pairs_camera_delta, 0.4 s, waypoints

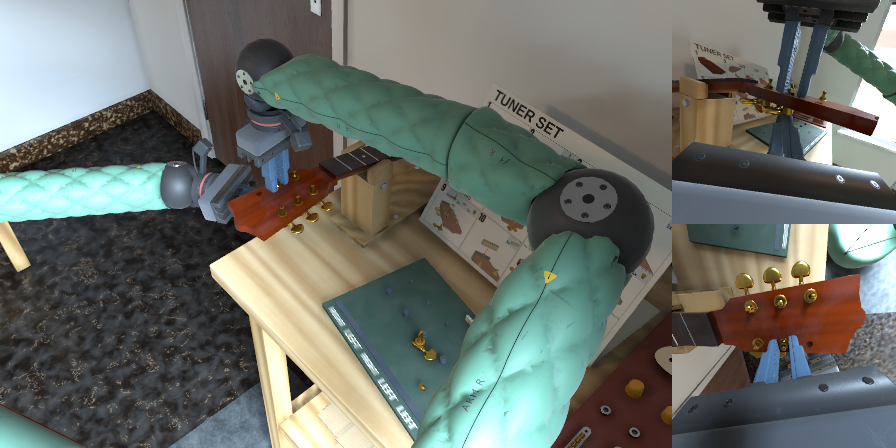R -99 -73 1053, 1 71 71, -64 54 -54, 15. L -107 -42 1092, 90 15 -40, -40 66 -64, 0. Base. Camera 1719, -1 -70 -71

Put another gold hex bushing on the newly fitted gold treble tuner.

R: position x=+0 y=-6 z=-6 rotation rx=+0.0 ry=-0.2 rz=-0.2 | L: position x=+0 y=-2 z=-3 rotation rx=-0.3 ry=+0.5 rz=-0.5 | base forward=+0 left=+0 turn_left=+0.0
